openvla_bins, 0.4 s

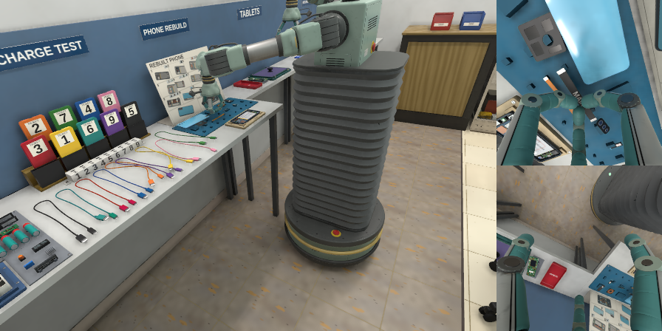R 233 -679 1445, 8 84 54, -54 49 -68, 142, tips 0 -82 147, 71 41 147, -71 41 147. L -169 -260 1321, 8 84 54, -84 -24 49, 7, tips 0 12 132, 9 -6 132, -9 -6 132. Base. Camera 1310, -8 -84 -54

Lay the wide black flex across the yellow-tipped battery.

128 128 128 128 128 128 255 128 128 128 128 128 128 128 128 128 159 126 119 128 128 128 0 128 128 128 128 128 128 128 128 128 128 128 128
